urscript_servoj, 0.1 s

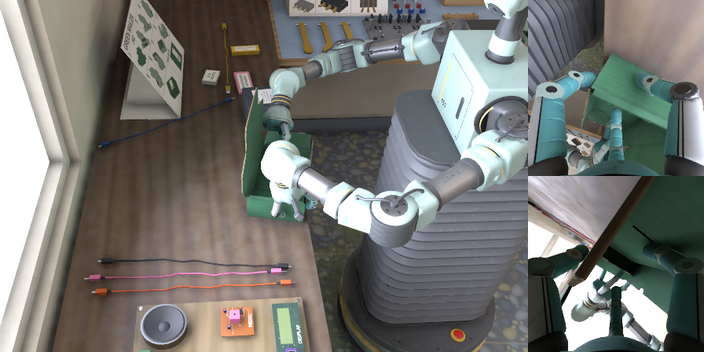R joints 51 39 -57 92 -94 56 21, 558 -56 853, 21 85 -49, -98 19 -9, 80, tips 0 -48 146, 41 24 147, -41 24 147. L joints 80 34 -84 82 -107 102 56, 514 134 855, -22 -32 -92, 71 59 -38, 64, tips 0 38 146, 34 -19 147, -37 -21 146. Torso joints 305. Base. Camera 692 1113 1892, -7 -72 -69, -100 7 3
servoj([0.8942, 0.6779, -0.9975, 1.6048, -1.6342, 0.9714, 0.3748]) # right
rq_move(111) # right
set_thumb([0.000, -0.048, 0.146]) # right
set_index([0.041, 0.024, 0.147]) # right
set_middle([-0.041, 0.024, 0.147]) # right
servoj([1.4047, 0.5939, -1.4629, 1.4368, -1.8673, 1.7777, 0.9791]) # left
rq_move(141) # left
set_thumb([0.000, 0.038, 0.146]) # left
set_index([0.034, -0.019, 0.147]) # left
set_middle([-0.037, -0.021, 0.146]) # left
set_torso([0.305])
set_base([0.000, 0.000, 0.0000])

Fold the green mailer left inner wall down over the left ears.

servoj([0.8677, 0.6732, -0.9946, 1.5947, -1.6292, 0.9539, 0.3543]) # right
rq_move(69) # right
set_thumb([0.000, -0.046, 0.146]) # right
set_index([0.077, 0.035, 0.140]) # right
set_middle([-0.042, 0.024, 0.147]) # right
servoj([1.4070, 0.5885, -1.4643, 1.4285, -1.8704, 1.7746, 0.9745]) # left
rq_move(206) # left
set_thumb([0.000, 0.021, 0.141]) # left
set_index([0.013, -0.007, 0.140]) # left
set_middle([-0.018, -0.010, 0.141]) # left
set_base([0.000, 0.000, -0.0003])
